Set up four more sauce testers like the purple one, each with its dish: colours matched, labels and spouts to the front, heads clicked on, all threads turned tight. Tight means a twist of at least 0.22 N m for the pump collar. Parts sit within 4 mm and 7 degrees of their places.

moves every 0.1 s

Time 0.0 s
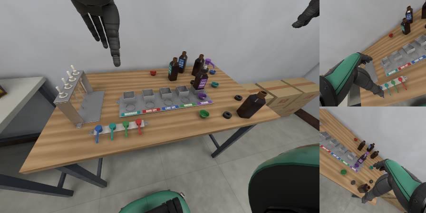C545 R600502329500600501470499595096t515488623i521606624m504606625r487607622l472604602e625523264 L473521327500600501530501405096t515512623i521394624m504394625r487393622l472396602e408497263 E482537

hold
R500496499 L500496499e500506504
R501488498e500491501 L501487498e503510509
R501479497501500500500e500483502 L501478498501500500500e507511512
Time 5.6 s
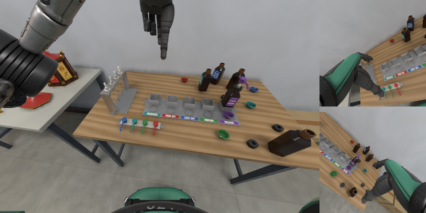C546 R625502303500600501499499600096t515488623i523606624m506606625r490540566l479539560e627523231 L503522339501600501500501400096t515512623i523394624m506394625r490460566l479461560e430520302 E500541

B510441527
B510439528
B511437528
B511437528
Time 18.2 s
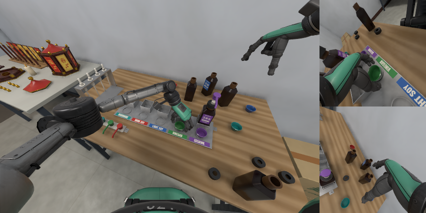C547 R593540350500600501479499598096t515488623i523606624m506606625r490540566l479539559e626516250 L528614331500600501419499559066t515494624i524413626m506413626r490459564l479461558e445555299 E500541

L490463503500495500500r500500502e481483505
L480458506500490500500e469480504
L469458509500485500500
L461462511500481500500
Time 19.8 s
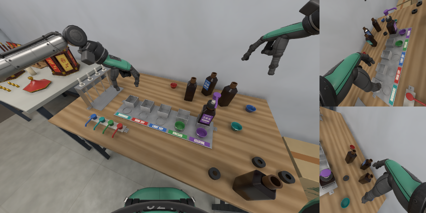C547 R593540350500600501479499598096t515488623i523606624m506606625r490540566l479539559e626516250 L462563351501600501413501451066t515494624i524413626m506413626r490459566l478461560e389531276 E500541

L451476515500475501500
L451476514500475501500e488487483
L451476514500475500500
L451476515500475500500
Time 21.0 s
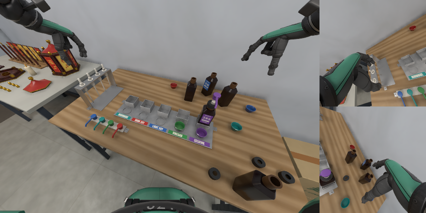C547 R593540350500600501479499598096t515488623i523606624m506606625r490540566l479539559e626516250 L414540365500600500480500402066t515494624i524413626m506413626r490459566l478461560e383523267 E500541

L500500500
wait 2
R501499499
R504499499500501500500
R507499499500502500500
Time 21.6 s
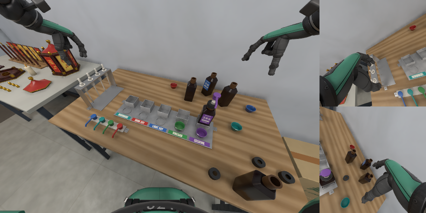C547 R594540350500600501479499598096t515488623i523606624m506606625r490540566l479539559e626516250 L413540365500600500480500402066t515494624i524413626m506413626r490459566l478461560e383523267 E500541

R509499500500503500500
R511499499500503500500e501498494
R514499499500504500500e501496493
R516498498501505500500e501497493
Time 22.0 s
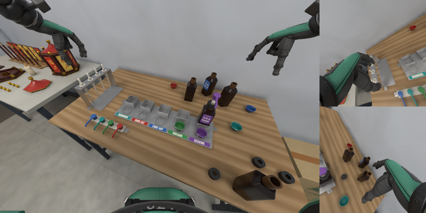C547 R598540350500600501484499599096t515488623i523606624m506606625r490540566l479539559e627516248 L413540365500600500480500402066t515494624i524413626m506413626r490459566l478461560e383523267 E500541

R519498498500506500500e501498494
R521498497500507500500e502501492
R523499497500507500500e502502492
R525500496500508500500e502502491
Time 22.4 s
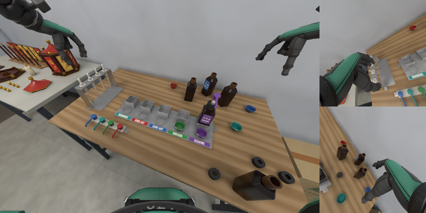C547 R607540349500600501493499600096t515488623i523606624m506606625r490540566l479539559e627516245 L413540365500600500480500402066t515494624i524413626m506413626r490459566l478461560e383523267 E500541

R526500495501508500500e502503491
R526500495501508501500e502502490
R527503494500509502500e502504490
R528503494500509502500e502505492
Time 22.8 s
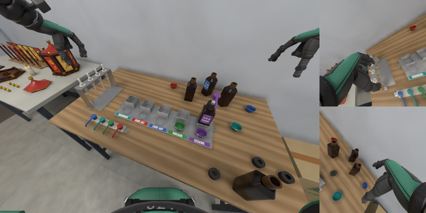C547 R618540347498600502505498600096t515488623i523606624m506606625r490540566l479539559e628517241 L413540365500600500480500402066t515494624i524413626m506413626r490459566l478461560e383523267 E500541

R528505494500509502500e501505492
R527506494500509503500e502506492 Le499498499
R525508494500509503500e501507493
R523509494500509504500e501508493
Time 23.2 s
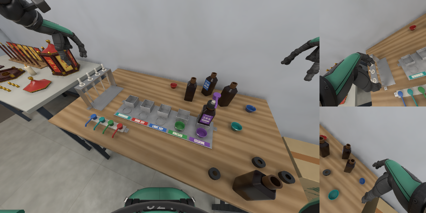C547 R628543344494600503518498598096t515488623i523606624m506606625r490540566l479539559e629520238 L413540365500600501480501402066t515494624i524413626m506413626r490459566l478461560e383523267 E500541

R522511495500509504500e501509495
R519512497499508504500e501510498
R517514498499507504500e501510500 Le499500500
R514515499499507504500e501511501 Le499500500
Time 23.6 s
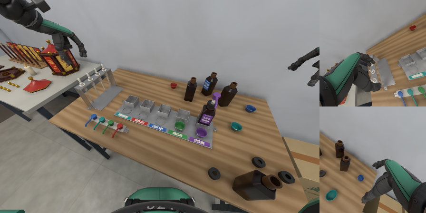C547 R636548343488599503529501596096t515488623i523606624m506606625r490540566l479539559e629524237 L413541365500600500480500402066t515494624i524413626m506413626r490459566l478461560e383523267 E500541

R511512502500506504500e500510502 Le500499500
R509515503499505504500
R506513505499505503500
R503510507499505502500
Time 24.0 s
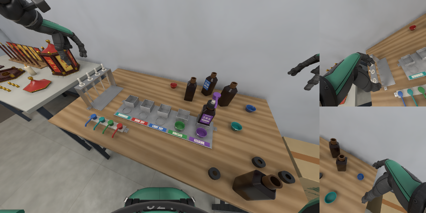C547 R640553344483599503536504593096t515488623i523606624m506606625r490540566l479539559e629520237 L413540365500600500480500402066t515494624i524413626m506413626r490459566l478461560e383523267 E500541

R501510508499504503500e496560523
R501508510499503502500e499554522
R492508518500501502500e498538525
R486505525499500500500e497511527
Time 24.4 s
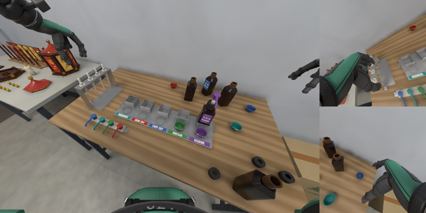C547 R643558345479598503542506591096t515488623i523606624m506606625r490540566l479539559e629529240 L413540365500600500480500402066t515494624i524413626m506413626r490459566l478461560e382523267 E500541

R485501526498501499500e496501526
R489500523498501498500e496497524
R493496520499502497500e496494520
R494497516499502498500e496495516
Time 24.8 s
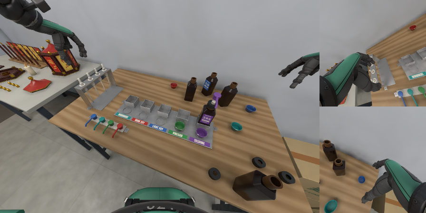C547 R639558353481598502543507590096t515488623i523606624m506606625r490540566l479539559e628529248 L413540365500600500480500402066t515494624i524413626m506413626r490459566l478461560e383523267 E500541

R495501513498503498500e496495514
R495499513499503498500e497491513
R496496512499503497500e497489512
R497493511499503496500e496491511
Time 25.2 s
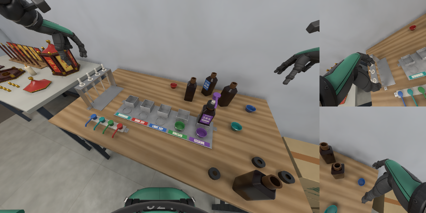C547 R637557358484599500547507588096t515488623i523606624m506606625r490540566l479539559e626526254 L413540365500600500480500402066t515494624i524413626m506413626r490459566l478461560e383523267 E500541

R499491510499503496500e496490510
R502490508500503496500e497488509
R503490506500503495500e497488507
R504489505500503495500e497488506 Le499499499
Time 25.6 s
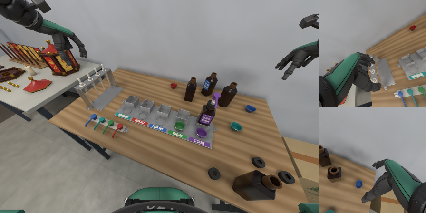C547 R638554362490599500551505586096t515488623i523606624m506606625r490540566l479539559e624522257 L413541365500600500480500402066t515494624i524413626m506413626r490459566l478461560e383523267 E500541

R505488504500503495500e496487505
R506489503500503496500e497490505
R506488503500503496500e496489503
R506491501500503496500e497489503
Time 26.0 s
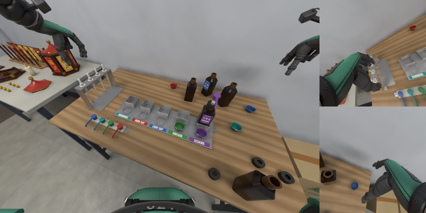C547 R640549363496600500555502583096t515488623i523606624m506606625r490540566l479539559e623517259 L413540365500600501480501402066t515494624i524413626m506413626r490459566l478461560e383522267 E500541

R506491500500503497500
R504491501500503498500
R503494501500502498500
R503496500500501498500
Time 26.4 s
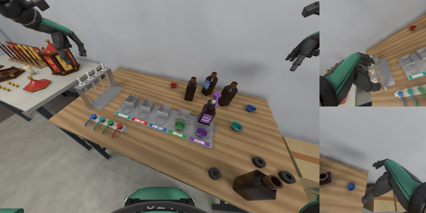C547 R642546364499600500558500581096t515488623i523606624m506606625r490540566l479539559e622514260 L413540365500600500480500402066t515494624i524413626m506413626r490459566l478461560e383522267 E500541

R502497499e500497499
Re500497499
hold
hold
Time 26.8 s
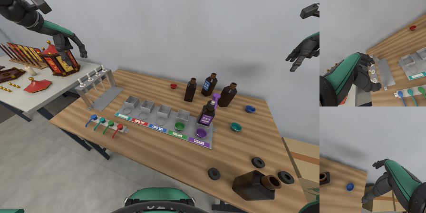C546 R643546364500600500559500581096t515488623i523606624m506606625r490540566l479539559e622514260 L413541365500600500480500402066t515494624i524413626m506413626r490459566l478461560e383522267 E500541

hold
R500508500t500502501i500495501m500498500
R500517500t500507501i500489501m500492500
R501531500t500511501i500487501m500488500
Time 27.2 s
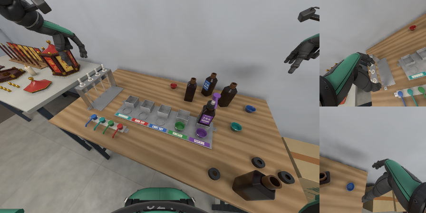C547 R643549364500600500559500581096t515491624i523599625m506603625r490540566l479539559e623515260 L413541365500600500480500402066t515494624i524413626m506413626r490459566l478461560e383522267 E500541

R500541500t500507501i501495500m500488500
R500549500501500500500t500505500i501497500m500495500
R500551500i500501500m501500500e503510497 Le500500501
R500552499t500514501i499493501m500494500r500500499l500500499e502508500
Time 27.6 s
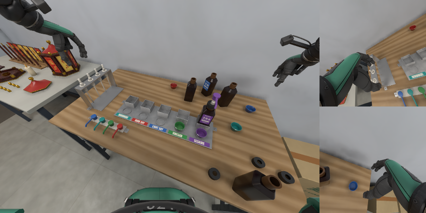C547 R643568364500600501559499581079t515500624i524593626m506593625r490540566l479539559e624520258 L413541365500600500480500402066t515494624i524413626m506413626r490459566l478461560e383522267 E500541

R499552500t500502500i500499500m500498500r499500500l500500501
R500552500t500511500i500495500m500495500r500500499l501500500
R500552500500501500500t500496499i500502499m500502500r500500501l500500501
R500550500
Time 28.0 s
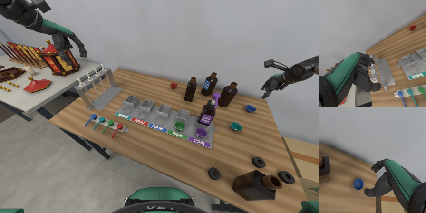C547 R643589364500600501559499581066t515508625i524589626m506589625r490540566l479539559e624524260 L413540365500600500480500402066t515494624i524413626m506413626r490459566l478461560e383522267 E500541

R500545500
R500534499
R500523499
R500512500
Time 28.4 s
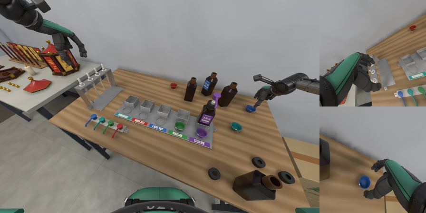C547 R643604364500600501559499580074t515503624i523591625m506591625r490540566l478539560e622528263 L413540365500600500480500402066t515494624i524413626m506413626r490459566l478461560e383522267 E500541

R500505500
hold
hold
R501506499e499499501
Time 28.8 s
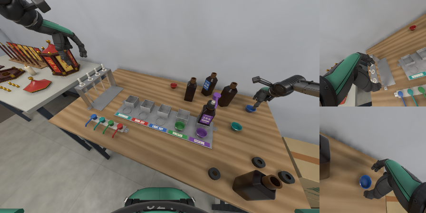C547 R643606364500600501559499580074t515503624i523591625m506592625r490540566l478539560e622528264 L413540365500600500480500402066t515494624i524413626m506413626r490459566l478461560e383522267 E500541

R501513499501499500500e498500505
R500521499e497504506
R500525499
R500524499500500501500
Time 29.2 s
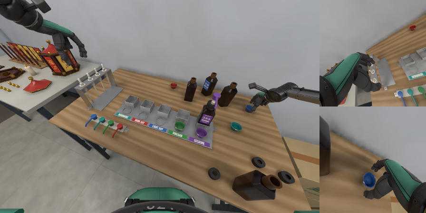C547 R643615364500600502559499581074t515503624i523591625m506592625r490540566l478539560e621530266 L413540365500600500480500402066t515494624i524413626m506413626r490459566l478461560e383522267 E500541

R500517500
R500509500
R500504500
hold
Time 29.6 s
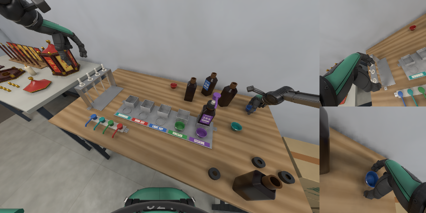C547 R643618364499600502559499581074t515503624i523591625m506592625r490540566l478539560e620532268 L413540365500600500480500402066t515494624i524413626m506413626r490459566l478461560e383522267 E500541

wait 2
Rt500507500i500494500m500494500
Rt500512500i500488500m500489500
Rt500513500i500487500m500488500
Rt500512500i500488500m500488500
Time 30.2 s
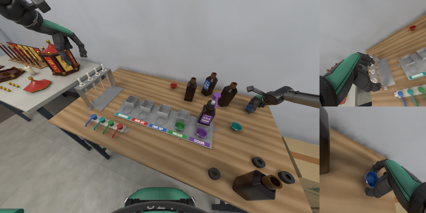C547 R643618364499600502559499581053t515513624i523580625m506582625r490540566l478539560e620532268 L413540365500600500480500402066t515494624i524413626m506413626r490459566l478461560e383522267 E500541

Rt500501500i501500500m500496500
Rt500503500i500499500r500500499l501500499
Rt500508499i500497500m500498499r500500497l501500497
Rt500511499i499495500m500496499
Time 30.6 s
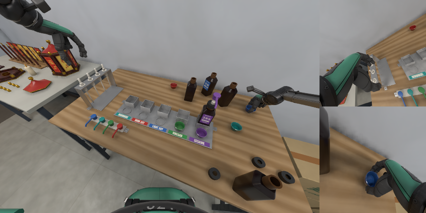C547 R643618364499600502559499581046t515517624i524577625m506578625r490540564l479539558e620532268 L413540365500600500480500402066t515494624i524413626m506413626r490459566l478461560e383522267 E500541

Rt500509499r500500497l501500497
Rt501511499i499493499m500493499r500500497l501500497
R500495500i500492499r500500497
R500488500t501511498r500500497l500500498
R500476500t501512498r500500497l500500498
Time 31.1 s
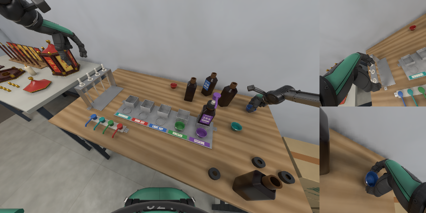C547 R643616364499600502559499581044t515517625i524575626m506577626r490540560l479539555e620531267 L413540365500600500480500402066t515494624i524413626m506413626r490459566l478461560e383522267 E500541

R500464499
R499453500i499494499r500501498l500501498
R496446501500499500500
R490444502500497500500e506486489
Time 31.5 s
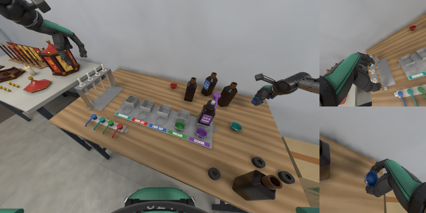C547 R643599364500600502558498581044t515517624i524575625m506577626r490540558l479540552e623527261 L413540365500600500480500402066t515494624i524413626m506413626r490459566l478461560e383522267 E500541

R483446504499494500500r499501499l500501499e503485491
R474452506499491500500e501486496
R464457509500488500500e498489499
R456467508500485500500r500501499l500501499e498492502
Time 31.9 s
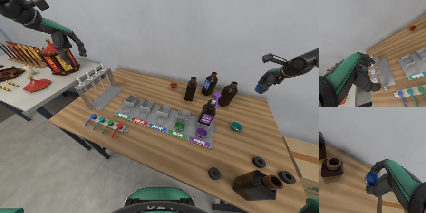C547 R633578366500600502549498587044t515517624i524575625m506577626r490541557l478541551e624521259 L413540365500600500480500402066t515494624i524413626m506413626r490459566l478461560e383522267 E500541

R450476508500483500500e498494505
R446484507500482500500e495494506
R444491506500482500500
R444497503499481500500
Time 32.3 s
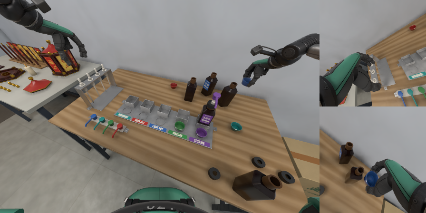C547 R614571369500600502529498596044t515517624i524575625m506577626r490542556l478542551e623519261 L413540365500600500480500402066t515494624i524413626m506413626r490459566l478461560e383522267 E500541

R443500501500481500500
R443503499500481500500
R443507496500482500500e495498511
R444509495500482501500e494497511
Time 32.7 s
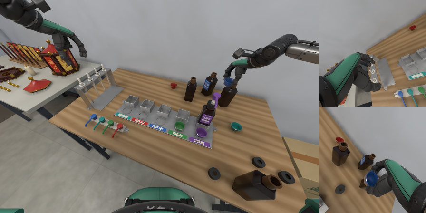C547 R588573369501600502499498600044t515517624i524575625m506577626r490542556l478542551e620519265 L413540365500600500480500402066t515494624i524413626m506413626r490459566l478461560e383522267 E500541

R444511493500482501500e493497512
R445512491500482500500e492499513
R446512489500483500500e491500514
R446513488500483500500e490500515
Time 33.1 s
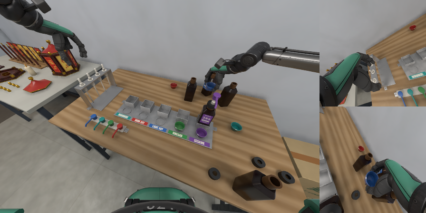C547 R565577366501600502474499597044t515517624i524575625m506577626r490542556l478542551e617518270 L413540365500600500480500402066t515494624i524413626m506413626r490459566l478461560e383522267 E500541

R446513487500483501500e488501517
R447514485500483500500e488501516
R448514483500483500500e487503517
R448514482500484500500e486503517
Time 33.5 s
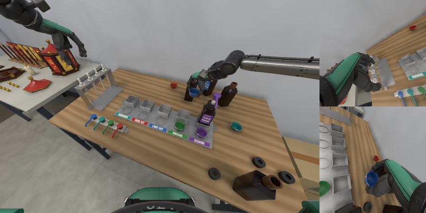C547 R543583360501600502451499587044t515517624i524575625m506577626r490542556l478542551e612518277 L413540365500600501480501402066t515494624i524413626m506413626r490459566l478461560e383522267 E500541

R449517480499484501500e484503518
R449515480500484501500
R451519478500485500500
R452521478500486500500
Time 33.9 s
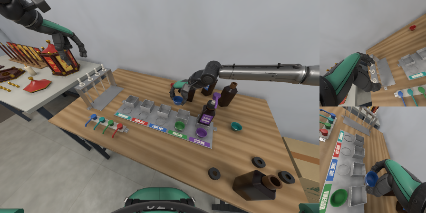C547 R522590351500600501433499575044t515517624i524575625m506577626r490542556l478542551e605520285 L413540365500600500480500402066t515494624i524413626m506413626r490459566l478461560e383522267 E500541

R453523478500486500500e476508520
R458527479500487501500e477510518
R465532481500489501500e478514516
R477533486500493500500e482516512
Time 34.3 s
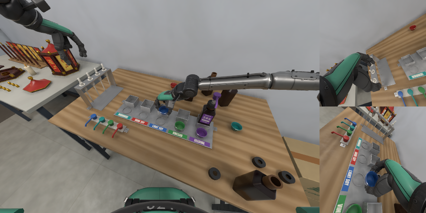C547 R505601343500600501421499561044t515517624i524575625m506577626r490542556l478542551e596524292 L413540365500600500480500402066t515494624i524413626m506413626r490459566l478461560e383522267 E500541

R489527494501496500500
R497518498
R501510500
R501503500
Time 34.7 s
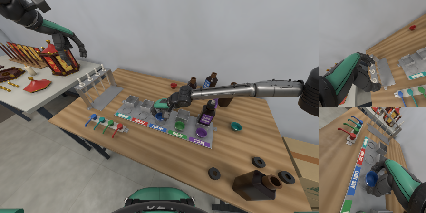C547 R502610341500600502419499558044t515517624i524575625m506577626r490542556l478542551e592528294 L413540365500600500480500402066t515494624i524413626m506413626r490459566l478461560e383522267 E500541

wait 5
R500499500
hold
hold
R500505498
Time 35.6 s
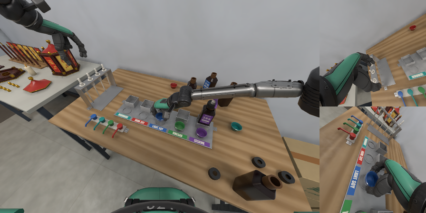C547 R502610341500600502419499558044t515517624i524575625m506577626r490542556l478542551e593529294 L413540365500600500480500402066t515494624i524413626m506413626r490459566l478461560e383522267 E500541

R500510496
R500514496
R500512498
R501508499
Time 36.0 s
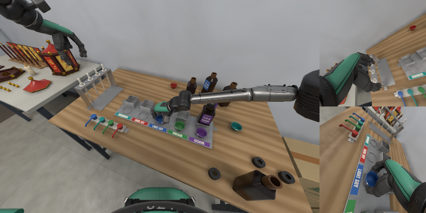C547 R502615340500600502419499558044t515517624i524575625m506577626r490542556l478542551e592531294 L413540365500600500480500402066t515494624i524413626m506413626r490459566l478461560e383522267 E500541

hold
R500501500
hold
Rt502512498i499494499r500501499
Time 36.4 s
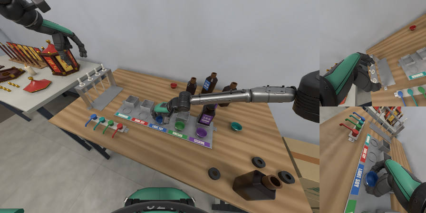C547 R502616340500600502419499558044t515517624i524575625m506577626r490542556l478542551e592532294 L413540365500600500480500402066t515494624i524413626m506413626r490459566l478461560e383522267 E500541

hold
Rt501509499i499495499m500495499r500501500
Rt500503500i500498500m500498500r500500501
Rt499499500i500501500m500501500
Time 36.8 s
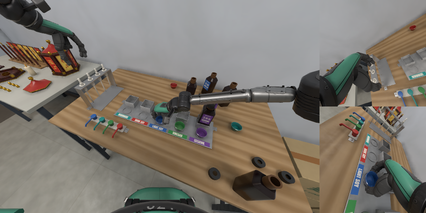C547 R502616340500600502419499558046t516516625i524576625m506577626r490543556l478542550e592532294 L413540365500600500480500402066t515494624i524413626m506413626r490459566l478461560e383522267 E500541

Rt499499500m500502500r500499500
Rt499499500i500502500m500502500
Rt500498500i500502500m500502500
Rt500495500i500506500m500505500r500499501l500499501
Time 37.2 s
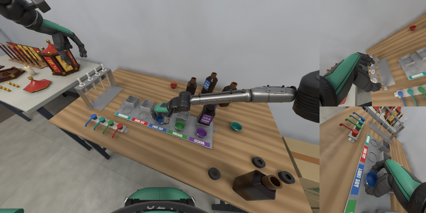C547 R502616340500600502419499558050t515514625i524579625m506580626r490542556l478542550e592532294 L413540365500600500480500402066t515494624i524413626m506413626r490459566l478461560e383522267 E500541

Rt500492500i500509500m500508500r500499502l500499503
Rr500499506l501498506
Rl500500504
Rl500500502
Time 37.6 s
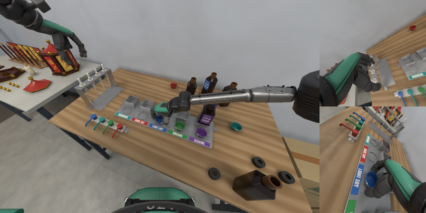C547 R502616340500600502419499558065t515507625i524587626m506587626r490541562l478540556e592532294 L413540365500600500480500402066t515494624i524413626m506413626r490459566l478461560e383522267 E500541

Rr500500502l500500502
R500498499r500500502
R500491499r500500502
R500482500r500500502l500500502
R500469500r500500502e504481498
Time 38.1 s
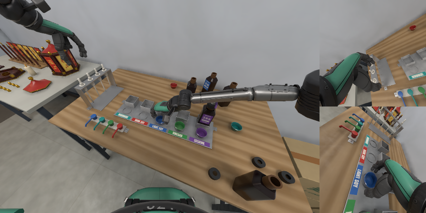C547 R502613340500600502419499558066t515506625i524587626m506587626r490541564l478540558e593530294 L413540365500600500480500402066t515494624i524413626m506413626r490459566l478461560e383522267 E500541

R500459500l501500501e506475496
R500451500l501499501e508473494
R500448500e508475493
R500446500e507478493
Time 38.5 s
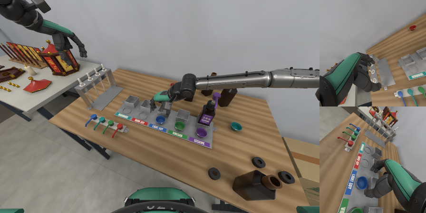C547 R502594340500600502419499558066t515506625i524587625m506587626r490541566l479539560e596520292 L413540365500600500480500402066t515494624i524413626m506413626r490459566l478461560e383522267 E500541

R500446500e504476493
R500446500
R500446500
R500450499
